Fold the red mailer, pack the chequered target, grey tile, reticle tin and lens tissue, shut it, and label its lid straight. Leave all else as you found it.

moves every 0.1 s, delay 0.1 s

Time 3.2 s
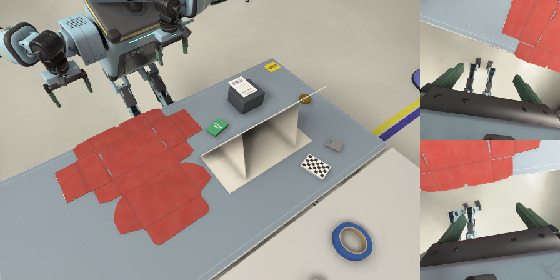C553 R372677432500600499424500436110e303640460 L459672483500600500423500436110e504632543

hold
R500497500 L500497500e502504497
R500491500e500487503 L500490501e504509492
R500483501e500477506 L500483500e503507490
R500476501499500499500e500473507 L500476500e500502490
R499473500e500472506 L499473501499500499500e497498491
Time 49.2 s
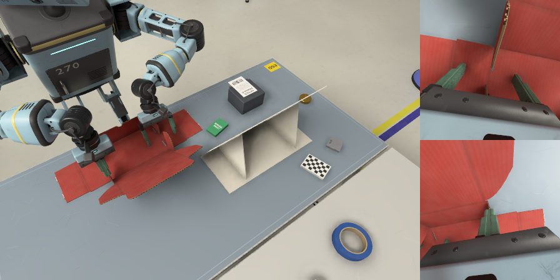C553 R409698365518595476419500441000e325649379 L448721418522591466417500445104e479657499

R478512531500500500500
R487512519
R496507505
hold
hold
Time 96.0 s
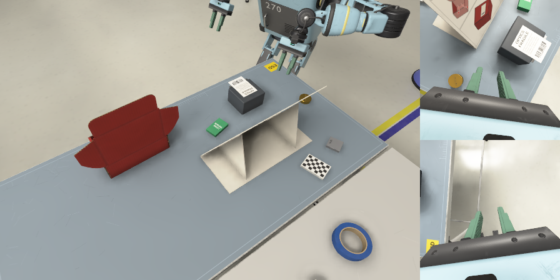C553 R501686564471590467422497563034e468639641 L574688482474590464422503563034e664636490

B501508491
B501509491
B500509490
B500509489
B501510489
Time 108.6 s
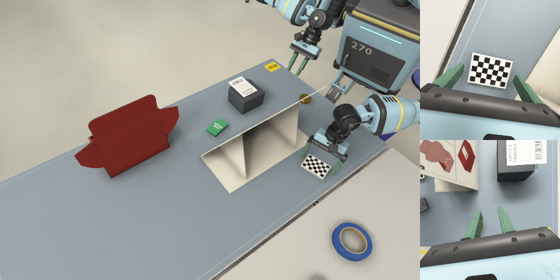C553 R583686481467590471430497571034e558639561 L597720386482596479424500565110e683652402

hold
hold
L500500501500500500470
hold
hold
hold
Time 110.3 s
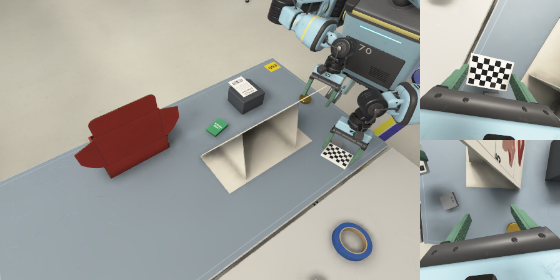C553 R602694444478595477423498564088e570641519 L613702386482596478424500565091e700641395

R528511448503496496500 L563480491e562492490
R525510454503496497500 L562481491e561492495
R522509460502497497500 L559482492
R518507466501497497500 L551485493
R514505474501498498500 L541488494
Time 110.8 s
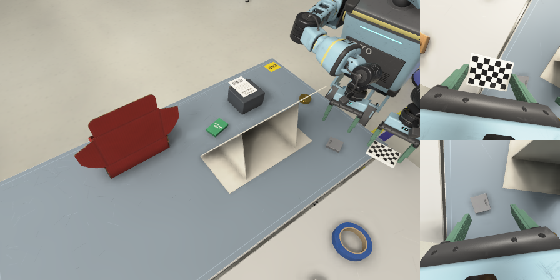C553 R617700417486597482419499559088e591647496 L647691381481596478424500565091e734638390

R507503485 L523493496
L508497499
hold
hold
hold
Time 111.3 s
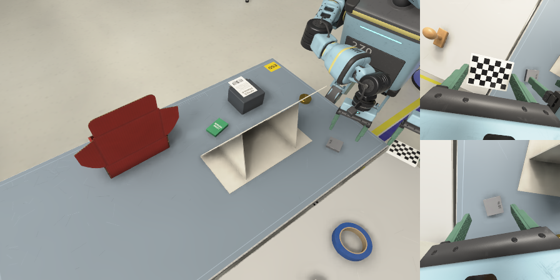C553 R621701410488598483418500557088e599649490 L658688380482596479424500565091e745639391

hold
L500500499
L500500499
hold
hold
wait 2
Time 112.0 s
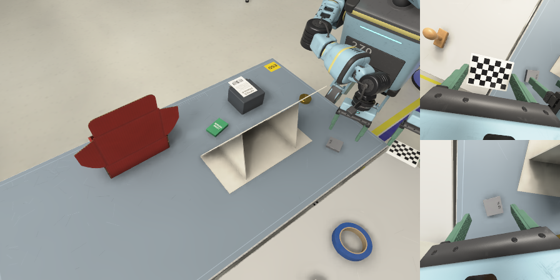C553 R621701410488598483418500557088e598649490 L658688379482596479424500565091e745639391

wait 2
R500514503500499500490e497504502
R499529505e494511504
R498534504500499500500
R498531502
R499525500
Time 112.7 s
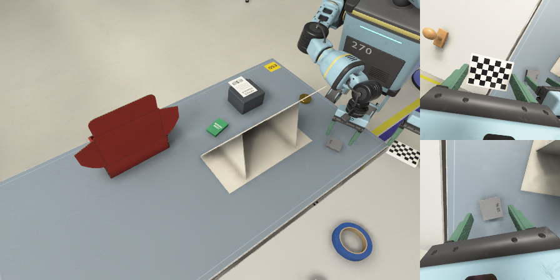C553 R620713411488598483417500556078e597653491 L658688379482596479424500565091e745639391

R499520499
R500511499
hold
hold
R500500500500500500464
hold
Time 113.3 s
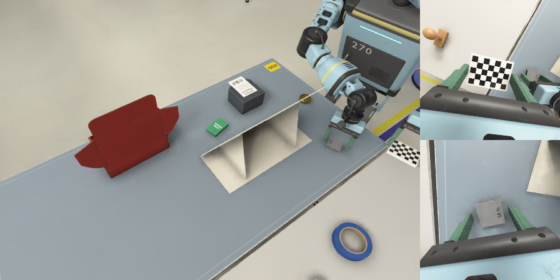C553 R620720411488598483417500556078e597658491 L658688379482596479424500565091e745639391

hold
hold
hold
hold
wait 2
R501489501
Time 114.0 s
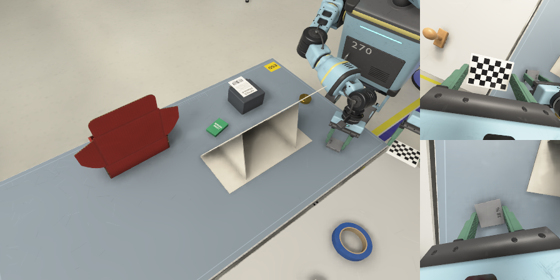C553 R620720411488598483417500556053e597658491 L658688379482596479424500565091e745639391

R501476501
R501466503e497479501
R501463507e494477504
R492472519500499500500e481482513
R482484531500498500500 L501500502500499500500
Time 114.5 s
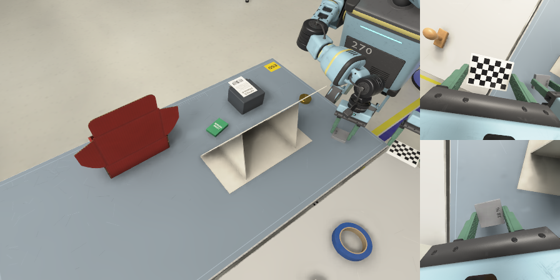C553 R620705414488598482417500556053e595651492 L658688379482596479424500565091e745639392

R474487541500498499500 L504498515500496500500
R470485546500497499500 L509495530500493500500
R469485550501497500500e462490544 L513495542500491500500e505493502
R469485550501497500500e466489547 L515495547500490500500e502491502
R469485550501497500500e470491550 L516495546501490499500e498492502
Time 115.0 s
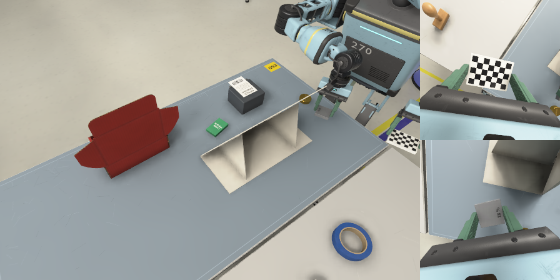C553 R606697438489598481414500551053e575645511 L663686393484596476417500555091e747638392

R469485550501497500500e473493552 L514495544501491499500e495491500
R469485550501497500500e477495554 L512496539501492500500e493491501
R468485551501497500500e481497557 L510497532500493500500
R468485551500497500500e486496559 L506498518
R469485549500497500500 L502499506
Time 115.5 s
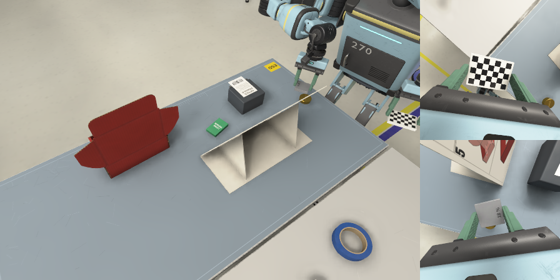C553 R589689465490598481411500546053e561642540 L669684414488596474409500542091e745633393

R471487547501497500500
R473487544501497500500
R476488539501498500500 L500500500500499500500
R479490532
R488495519501499500500
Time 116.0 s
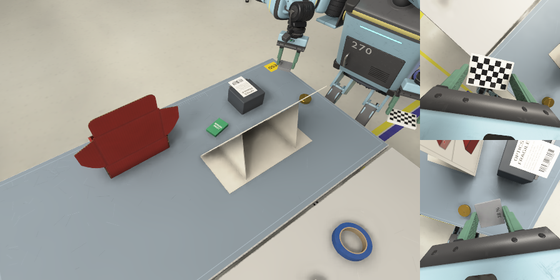C553 R575682489492598481409500542053e558642570 L670684414488596475409500541091e744632393

hold
hold
hold
L500499500
hold
L500499500
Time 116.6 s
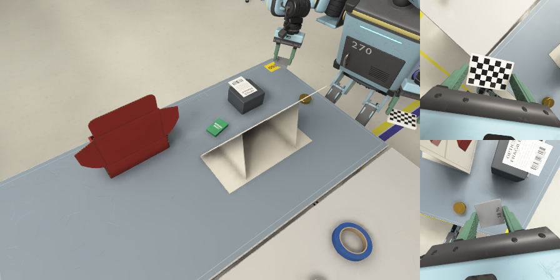C553 R573681492492598481409500541053e559643575 L670684414489596475409500541091e744632393

R499499500 L499499501
hold
hold
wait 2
B500499501
B499496502
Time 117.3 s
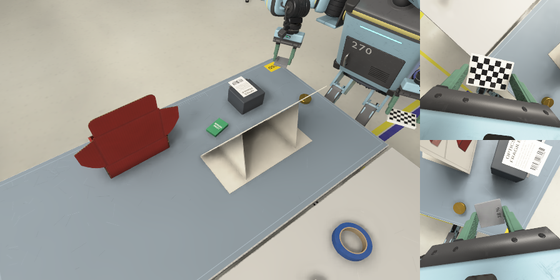C553 R572681492492598481409500541053e559643575 L669684415489596475409500541091e744632393

B498494503
B497492503
R500500501 B496489505
B495487506
B494485507
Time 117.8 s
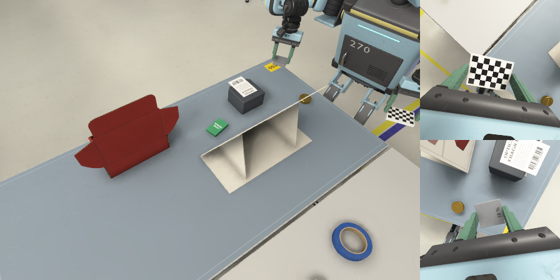C553 R571681494492598481408500540053e557643577 L669684417489596475409500540091e744632397

B494482508
B493480510
B492478511
B492476511
B491474512
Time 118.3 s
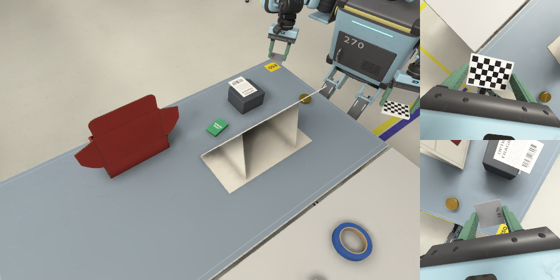C553 R568681500493598481407500537053e550643582 L668684427490596474407500537091e744632408

B490473513
B490471514
B489469515
B489468515
B488467516
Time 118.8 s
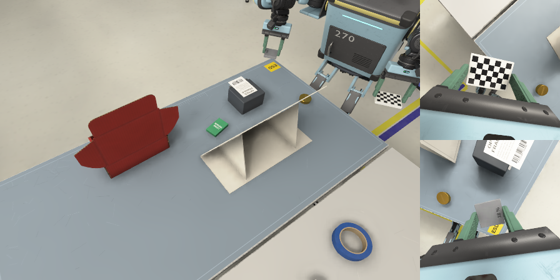C553 R562681508494598481405500532053e541643589 L666684440491596474405500532091e743632426

B488465517
B487464517
R500500500499500500500 B487463517
B487462518
B487461519
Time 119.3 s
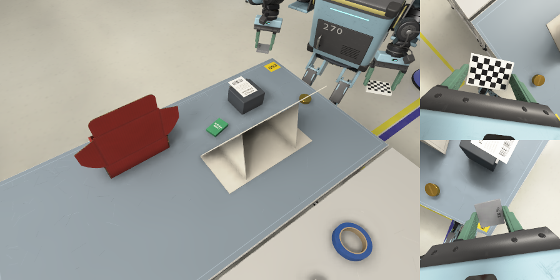C553 R555681518495598480403500526053e528643598 L663684457493596473403500526091e740632448

B487461519
B486461519
B486460519
B486460519
B486460519
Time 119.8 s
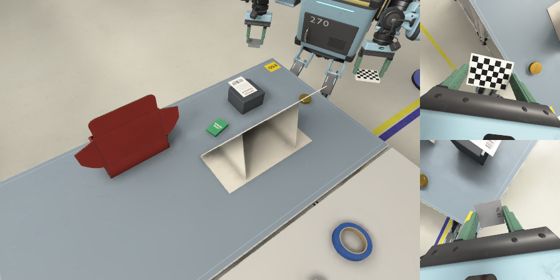C553 R546681528496598479402500519053e513643606 L658684476495596473402500519091e735632472

B486461518
B487461518
B487461519
B487462519
B487463518
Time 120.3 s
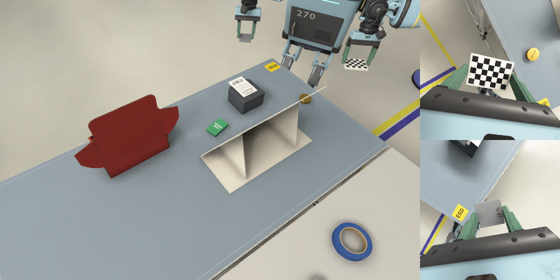C553 R536681538498598479401500512053e497643613 L651684494497596472401500512091e729632495

B487464517
B488465516
B488466516
B488467516
B489468515
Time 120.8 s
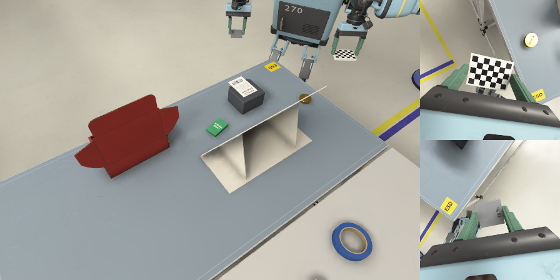C553 R526681547499598479400500505053e483643619 L644684510499596472400500505091e722632517

B490470514
B490472513
B491474513
B492476512
B492478511
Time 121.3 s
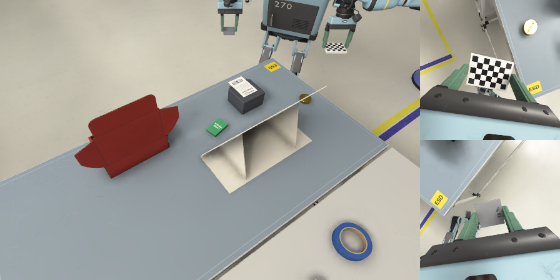C553 R517681553500598479400500500053e471643623 L638684523500596472400500500091e715632534

R500500500 B492480509
B493482508
B494484508
B495486507
B496488506
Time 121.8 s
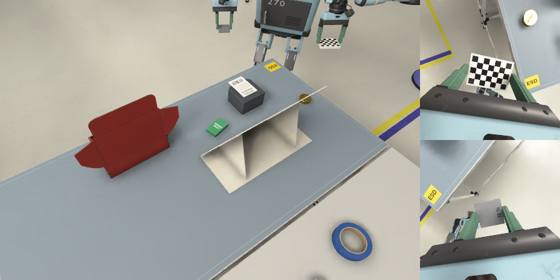C553 R512681557501598479400500496053e463643625 L633684531501596472400500496091e710632545

B497491504
B498493503
B499496502
B499498501
B500499500
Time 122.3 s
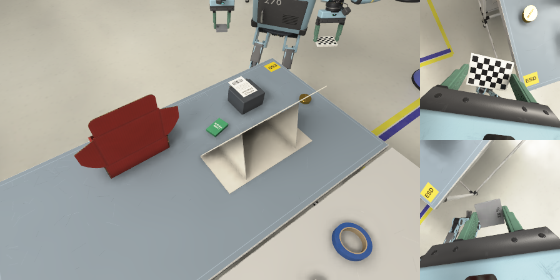C553 R509681559502598479400500494053e459643626 L631684534502596472400500495091e707632549

B501498501
B503496502
B504494502
B505492502
B505490503
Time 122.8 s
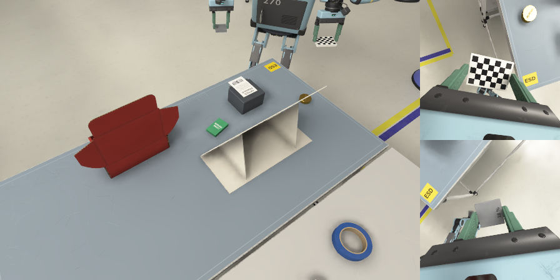C553 R508681558501598479400500494053e457643625 L630684534502596472400500494091e706632549

B506488504
B508487505
B509486506
B510484506
B511482506
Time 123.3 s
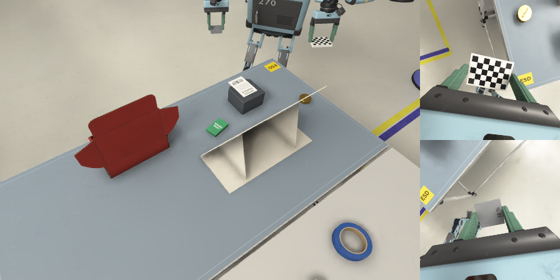C553 R502681554502598479400500492053e450643621 L624684533502596472400500492091e700632549

B512480507
B513479508
B513477508
B514476508
B516475509
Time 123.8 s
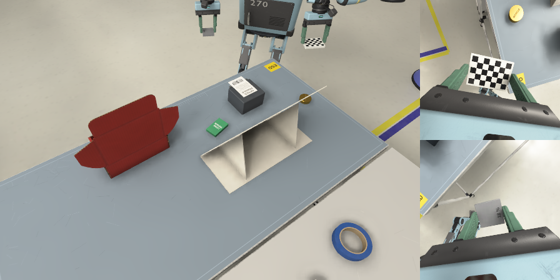C553 R492681549502598479401500490053e438643614 L614684530503596472401500490091e690632549

B517473510
B517472511
B518471511
B519469511
B519468511
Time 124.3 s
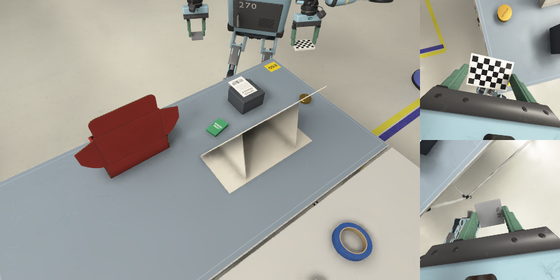C553 R478681540503598479401500486053e422643603 L602684527504596472401500486091e677632548

B520467512
B521466512
B521465512
B521465513
B522464513
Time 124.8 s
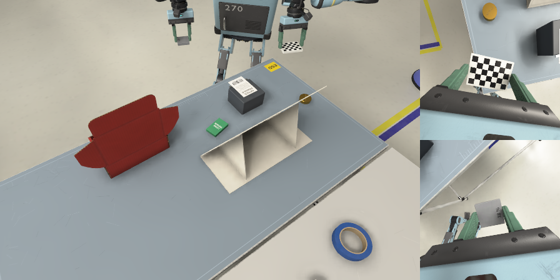C553 R462681530504598479402500481053e403643590 L586684522505596473402500481091e660632547

B523463513
B523462514
B524462514
B524461514
B524461514
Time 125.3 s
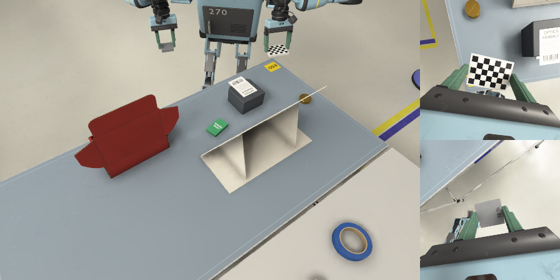C553 R445681517505598480403500476053e383643574 L569684515507596473403500476091e642632544

B524461514
B524460514
B525460515
B525460515
B524460514
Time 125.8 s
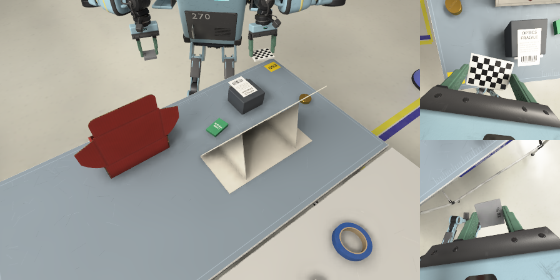C553 R428681502506598480404500471053e363643555 L552684507508596473404500471091e622632540

B524460514
B525460514
B524461515
B524461514
B524461514
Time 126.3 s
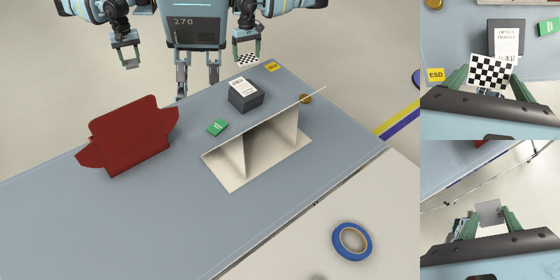C553 R411681486508598480406500466053e343643536 L534684498510596474406500466091e603632535

B524462514
B523463514
B522463513
B522463513
B522464513
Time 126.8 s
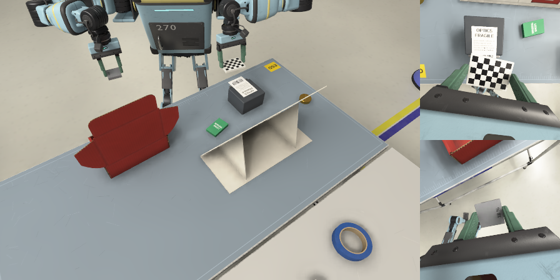C553 R396681470509598481408500461053e325643516 L518684489511596474408500461091e585632529

B521466513
B521467512
B520467511
B519468511
B518469511
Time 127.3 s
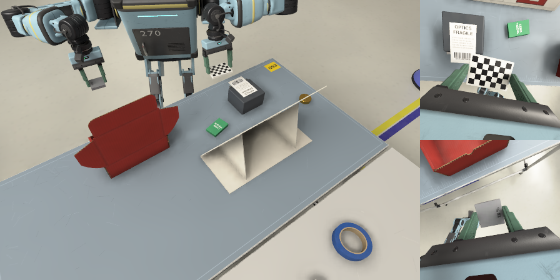C553 R383681455509598481410500456053e310643497 L505684479512596475410500456091e569632523

B518471511
B517472510
B516473510
B516475509
B515476509
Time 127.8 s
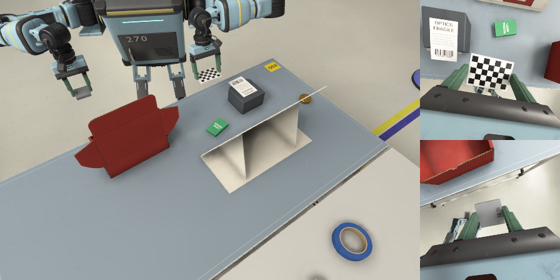C553 R373681442510598482412500453053e298643481 L493684471513596475412500453091e556632517

B514478508
B512479507
B511481507
B511482507
B510484506
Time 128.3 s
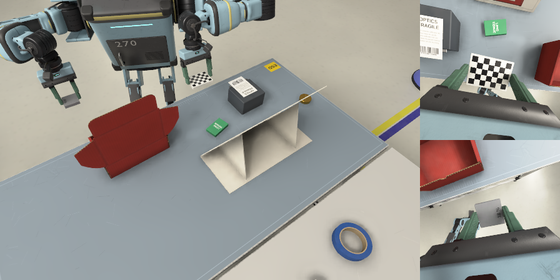C553 R365681431511598482413500450053e290643469 L485684465514596476413500450091e546632513

B509486505
B508487504
B506489504
B505491503
B504493503
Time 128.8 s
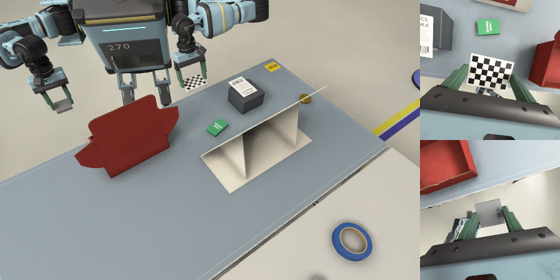C553 R361681425511598482414500449053e284643461 L480684460514596476414500449091e540632509

B504494502
B503496501
hold
hold
hold
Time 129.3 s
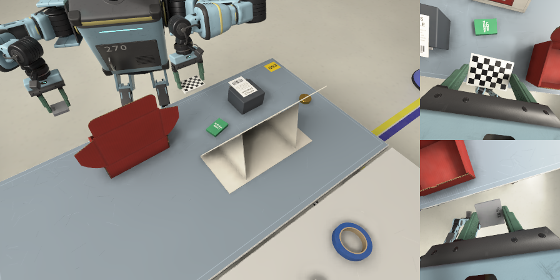C553 R359681422511598482415500448053e283643458 L477684458515596476415500448091e538632508

hold
hold
L484503487
L469506475500499500500
L458509466500498500500
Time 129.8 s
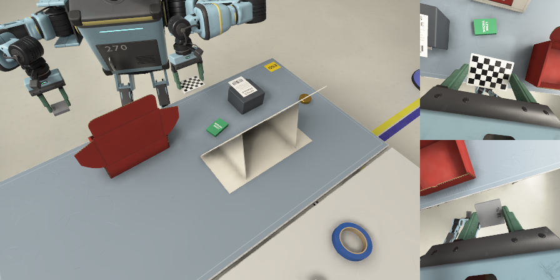C553 R359681423511598482415500448053e283643458 L475684457514596476415500448091e536631505

L453510462e458493449
L451510461500499500500e454494452
L451510461500498500500e452500456
L451510461e452503462
L453509462499499501500e452505468
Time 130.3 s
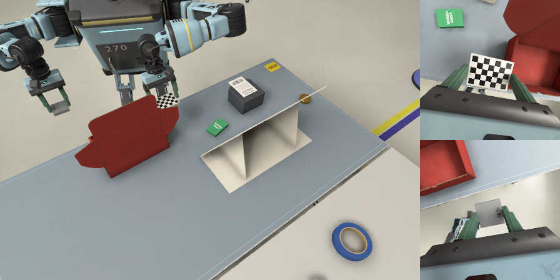C553 R359681422511598482415500448053e283643458 L450690436516596478417501445091e513629477

L458508466499499501500e456505475
L463507471499499500500
L470505475499499500500
L477505481
L488502489
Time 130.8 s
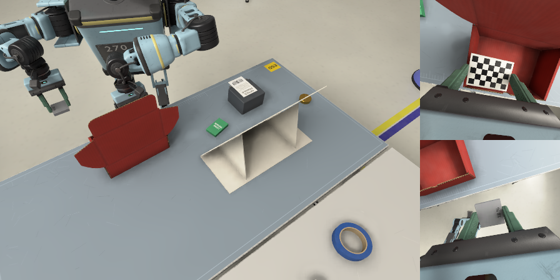C553 R359681422511598482415500448053e283643458 L428695419516596478418501443091e489632463

L496500496
hold
hold
hold
hold
L501500500
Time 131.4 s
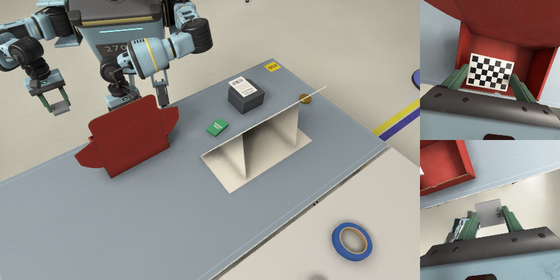C553 R359681422511598482415500448053e283643458 L425696416516596477418500443091e485633462

L502500500
hold
hold
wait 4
L503514496
L506529491
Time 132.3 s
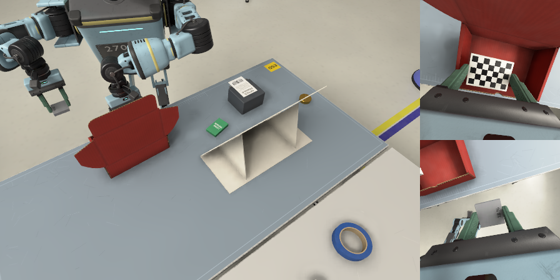C553 R359681422511598482415500448053e283643458 L426696416516596477418500443091e485633462

L508536489500499500500
L507535489e499516497
L505532492
L503527495
L502521497
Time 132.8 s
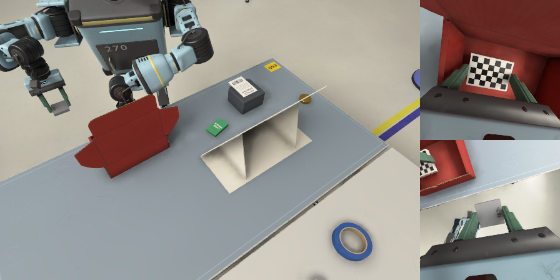C553 R359681422511598482415500448053e283643458 L429713410516596478418500442091e485643460

L501516498500500500512
L500509500
hold
hold
hold
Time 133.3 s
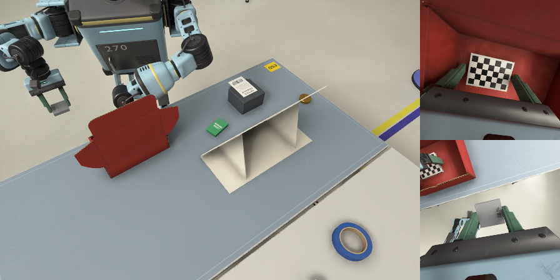C553 R359681422511598482415500448053e283643458 L429721410516596478418500442103e485647460

hold
L500486501
L499472502
L496464506e501477503
R503501499 L494461510
R517504492500499500500 L492459512
